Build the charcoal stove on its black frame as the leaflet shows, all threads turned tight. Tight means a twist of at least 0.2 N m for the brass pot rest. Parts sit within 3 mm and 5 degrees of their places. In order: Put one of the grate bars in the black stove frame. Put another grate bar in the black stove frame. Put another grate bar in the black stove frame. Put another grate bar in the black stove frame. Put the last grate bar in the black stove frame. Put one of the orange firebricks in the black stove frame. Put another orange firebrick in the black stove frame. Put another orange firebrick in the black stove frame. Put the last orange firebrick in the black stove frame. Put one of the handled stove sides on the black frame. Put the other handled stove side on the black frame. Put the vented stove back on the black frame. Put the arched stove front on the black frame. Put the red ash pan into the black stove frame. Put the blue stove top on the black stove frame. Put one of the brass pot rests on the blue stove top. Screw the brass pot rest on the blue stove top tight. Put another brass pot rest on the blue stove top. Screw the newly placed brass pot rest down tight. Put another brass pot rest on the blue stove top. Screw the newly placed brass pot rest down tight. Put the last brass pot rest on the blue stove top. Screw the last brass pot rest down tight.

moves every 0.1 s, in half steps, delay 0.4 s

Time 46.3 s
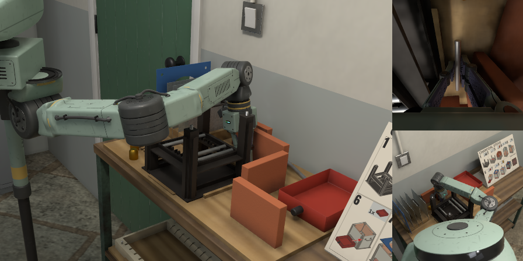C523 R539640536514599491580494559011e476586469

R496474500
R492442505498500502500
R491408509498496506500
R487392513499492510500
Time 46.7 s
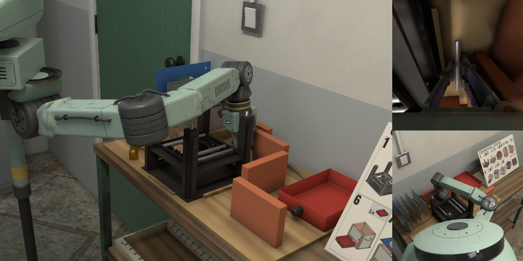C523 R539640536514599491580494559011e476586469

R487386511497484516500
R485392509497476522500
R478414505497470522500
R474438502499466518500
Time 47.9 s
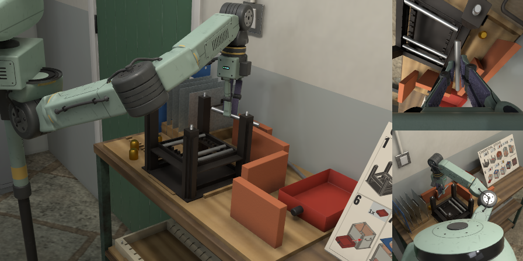C523 R526604536499600493543507590011e474571474

R463514482502460496500e471518462
R465508484502460498500e464498466
R467500484502462498500e464492470
R467494484502462498500
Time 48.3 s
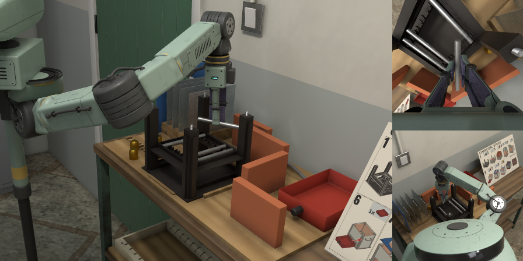C523 R517608532505600497516502599011e467573463

R467492484502460498500
R465488484502460498500e470506474
R465488486504462496500e460492475
R465490484504462496500e462502472
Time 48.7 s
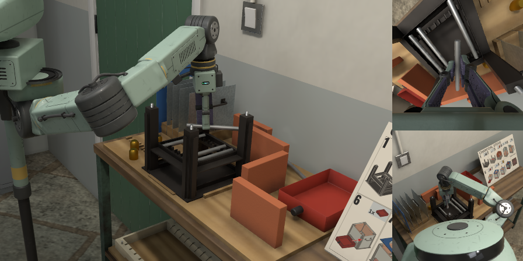C523 R510609529508600501487501599011e460574456

R467498484504464494500
R471510486502468494500
R481520491500478496500
R490526497500488498500
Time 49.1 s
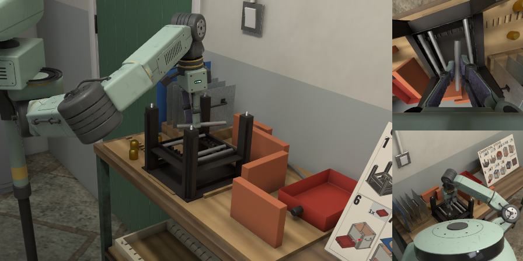C523 R503607525511599505459500591011e453575450

R496518498
hold
hold
hold
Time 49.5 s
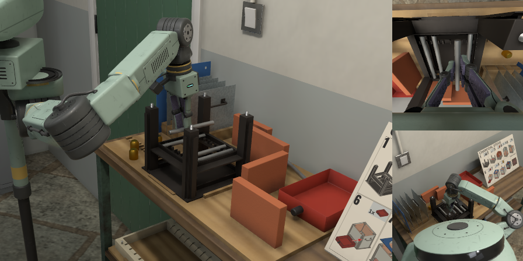C523 R498610523513599509442501581011e448581444

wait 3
R500518502
R500534504502498502500
R500542504
R500536502500500500500
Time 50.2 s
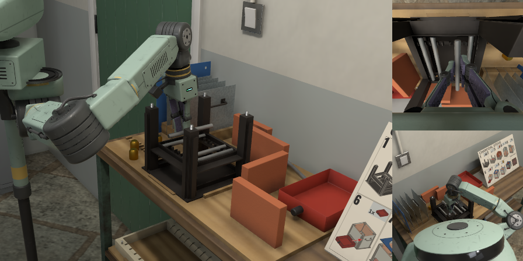C523 R497612523513599509441500581011e448583444

R500528500
R500520500
hold
R500502500
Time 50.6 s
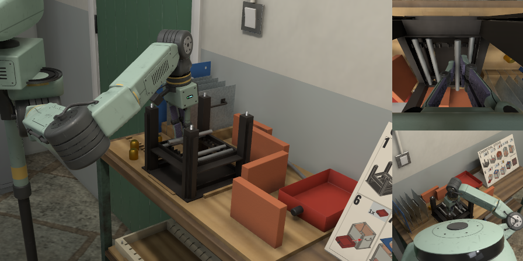C523 R497617523512599510440499580011e448586443

hold
hold
R500500500500500500510
R500500500500500500506
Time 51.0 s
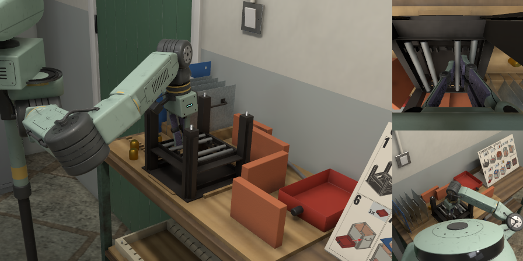C523 R497622523512599509441500581011e448589442

hold
hold
hold
hold
R496474498
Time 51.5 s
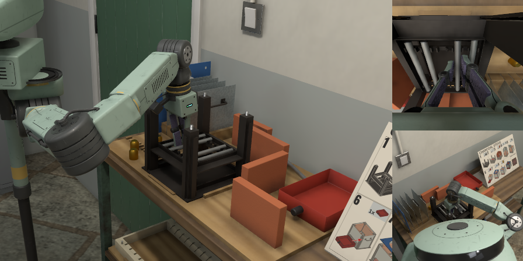C523 R497622523512599509441500581017e448589442

R494448494
R492438497500506500500
R490446499502512502500
R488458507502522504500e493460509
R489468511502530506500e493456511
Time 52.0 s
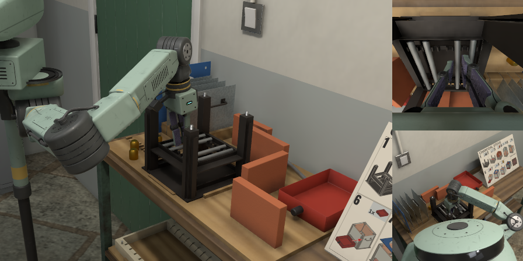C523 R497619523512599509441500581017e448588442

R485466515500536506500
R483458517502536506500
R483460517502534506500
R487464517502532506500
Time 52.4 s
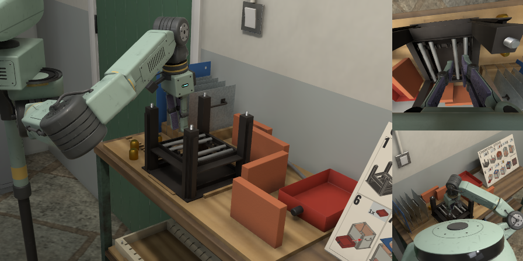C523 R495608524512599509451498587017e446580444

R491476513500524504500
R493484509500514502500
R496492502
R500498500502502500500
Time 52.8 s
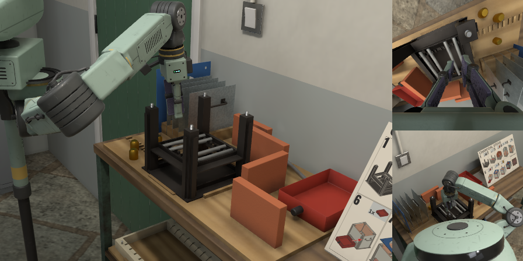C523 R491600527510599508475495597017e445571447

R500500500
hold
hold
hold
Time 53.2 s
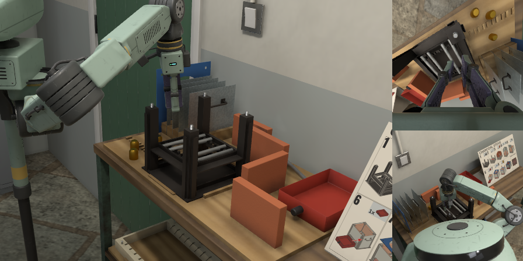C523 R490597528509599507484495599017e445566449

B502498500
B506492500
B513484499
B520475499
B525469499
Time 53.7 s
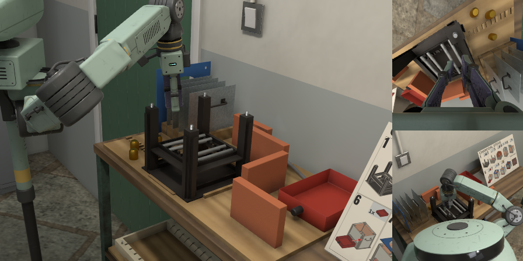C523 R490597528509599507484494599017e444566449

B528464499
B530462498
B530462498
B527466499
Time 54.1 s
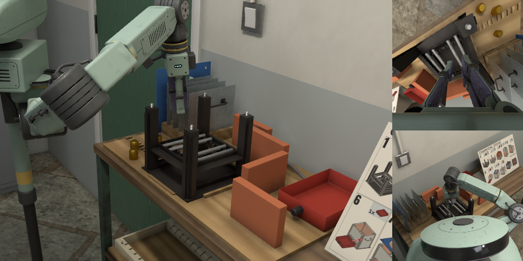C523 R495597522510599507484494599017e449566443

B523471499
B518477499
B512485500
B505493500
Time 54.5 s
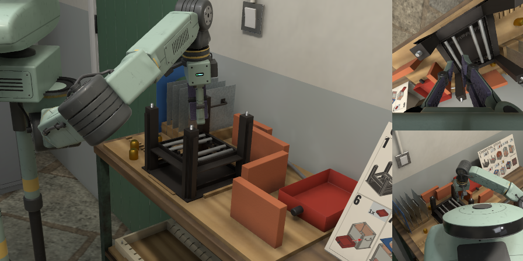C523 R508597506509599507485494599017e462566427

hold
hold
hold
hold
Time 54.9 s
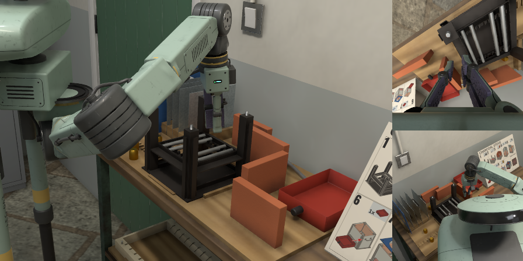C523 R517597496509599508485494599017e470566416

hold
hold
R518504499500508502511
R540508499500518502500
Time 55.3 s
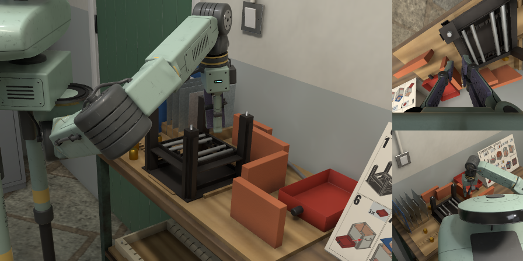C523 R516597496509599507485494599017e470566416

R558512502500528504500
R568514503500534504500
R571514505500536504500
R573514507500538502500e548512527
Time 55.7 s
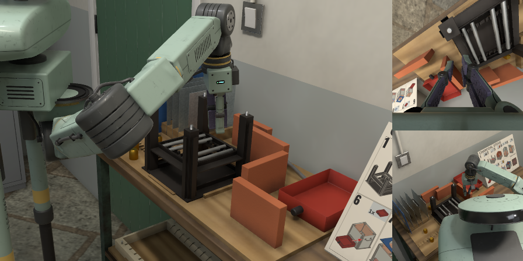C523 R519598495509599507489494599019e471566417

R575516509502538502500e550516529
R575518509502536502500e542506533
R577514509500538502500
R579514511500538502500
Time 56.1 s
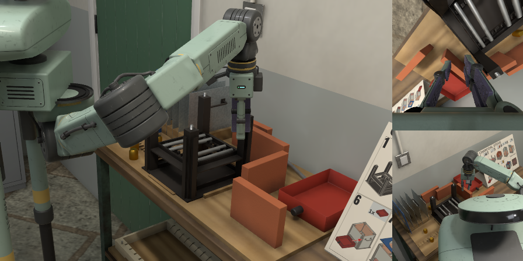C523 R533600496507600505513494599028e476563422

R581514511500538502500
R579516511500536500500
R573516515500536500500
R568518522500538502500
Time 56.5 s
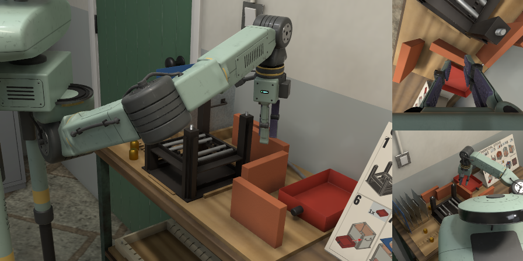C523 R549604498505600504540494591028e486565429

R560520528500538502500
R550522533500536500500
R539524538498538500500
R529526544498538502500
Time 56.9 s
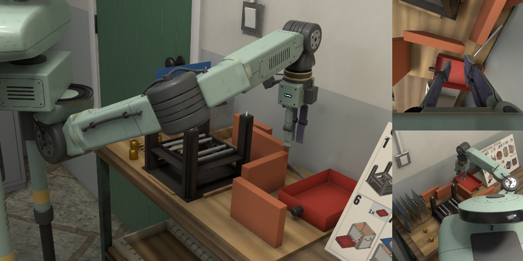C523 R565607501504600503563495578028e495565439

R521530549500536502500
R515534551500536502500
R509540549498534502500
R505546546498530502500
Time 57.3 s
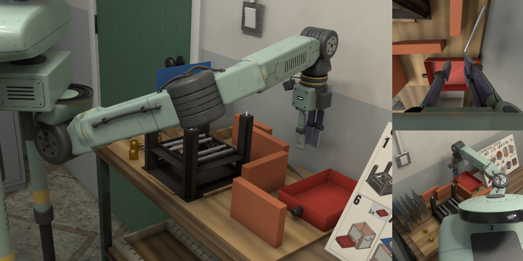C523 R575612508502600501582497558028e503567450

R502544532500520502500
R499534516500510500500
R498520506
hold
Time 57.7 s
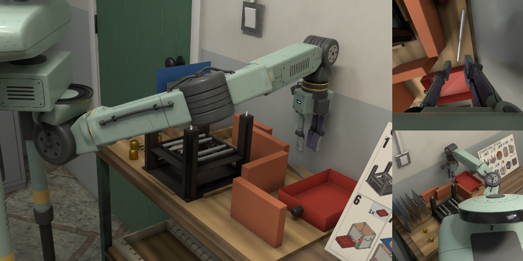C523 R578619519500600500594500535028e509570460

hold
hold
hold
hold
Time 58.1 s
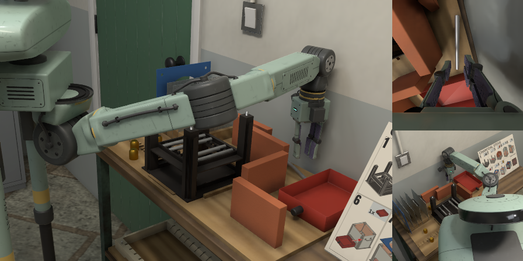C523 R578625522500600500596500528028e511573462

hold
R500522500
R500544498
R500560498
R502558500502500500500
R500546500
R500532500
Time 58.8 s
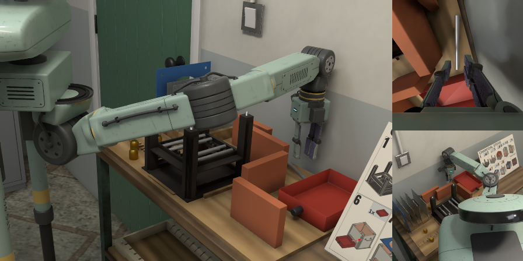C523 R578627522500600500596500529028e511573462

R500516500
hold
R500502500500500500490
R500502500500500500490
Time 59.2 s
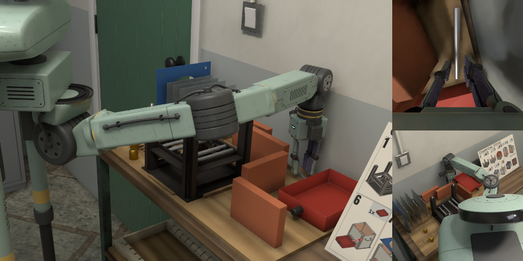C523 R578638522500600500596500529028e512579460

R500502500500500500490
R500502500500500500475
hold
hold
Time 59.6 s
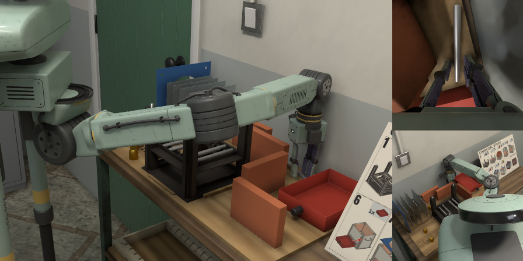C523 R578640522500600500596500529028e512579460

hold
hold
hold
hold
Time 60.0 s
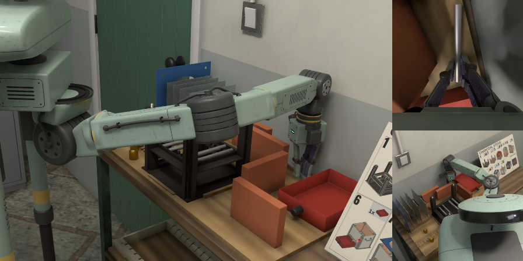C523 R577640522500600500596500529011e512579459

hold
hold
R500472500
R502442500
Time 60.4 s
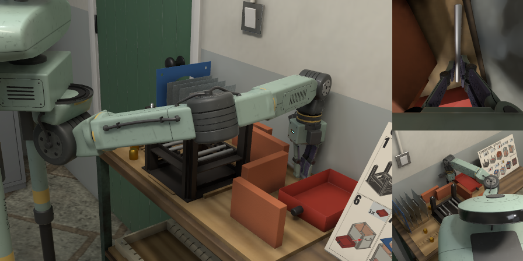C523 R578640522500600500596500529011e512579459

R501420490502504500500
R498418476502508500500
R495418450504514498500
R487426427504522498500
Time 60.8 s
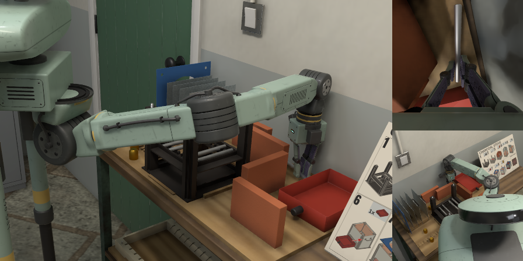C523 R578639522500600500596500529011e512579460

R472438412504526498500e457482425
R458448413504526498500
R442460418504524500500
R429468423502522502500e442500418
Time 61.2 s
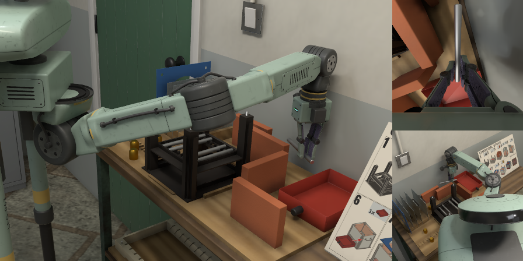C523 R577622517501600502597498523011e508571457

R415476432502520504500e438510418
R406484438500518504500
R400488451500516504500
R397492459498516504500
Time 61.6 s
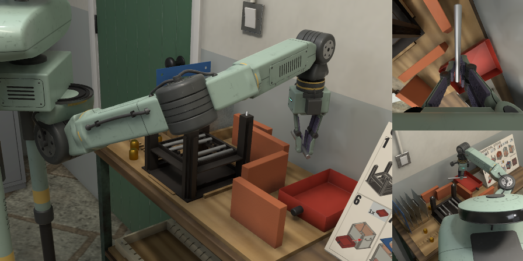C523 R569610498504600504600496505011e497566440

R390496469498516506500
R391498485500516506500
R402498511500516504500e448498471
R416500534500518504500e481510483
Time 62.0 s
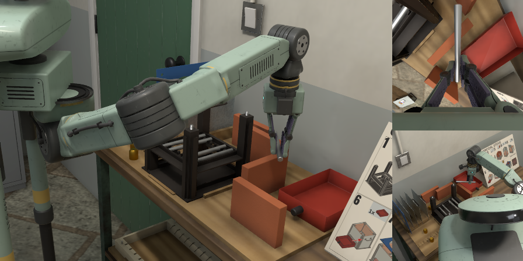C523 R550606485504600504600496491011e482566424

R436500566502520504500e514504505
R452500591502526504500e544500523
R461500599502532502500e563502536
R466500590502536502500e561502538
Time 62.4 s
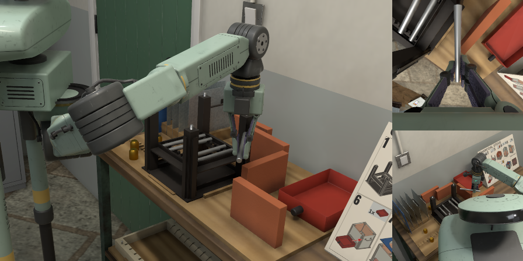C523 R528606482503600503598498479011e466565415

R465500573502538502500e552504535
R462500559500538504500e538498530
R461502545498538502500e530500524
R460506535498538502500e523500520
